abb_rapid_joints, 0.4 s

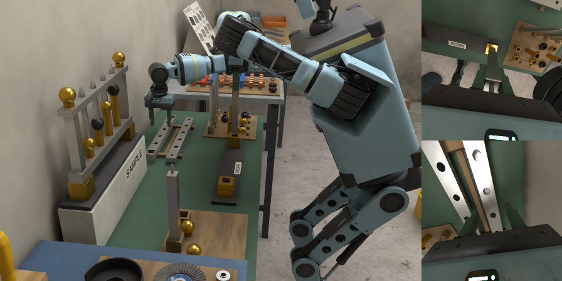R joints 105 8 -80 35 76 -86 -65, 680 -166 73, 0 -1 -100, 100 1 0, 58. L joints 140 -9 -97 86 -66 81 -87, 379 -138 254, 0 0 -100, 1 -100 0, 25. Torso joints 407. Base. Camera 264 1279 718, 13 -89 -44, -99 -15 0
T_ROB_R: MoveAbsJ [105.4,8.3,-79.5,34.7,75.9,-85.8,-64.7], vmax, fine, tool0;
T_ROB_R: g_MoveTo 58.0;
T_ROB_L: MoveAbsJ [139.9,-9.3,-97.0,85.8,-65.9,81.5,-87.3], vmax, fine, tool0;
T_ROB_L: g_MoveTo 24.8;
Set_torso [406.6];
Set_base [0.0,0.0,0.0];

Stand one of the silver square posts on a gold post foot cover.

T_ROB_L: MoveAbsJ [139.2,-9.4,-97.7,86.7,-66.7,80.5,-86.6], vmax, fine, tool0;
T_ROB_L: g_MoveTo 0.4;
Set_base [0.0,0.1,0.0];
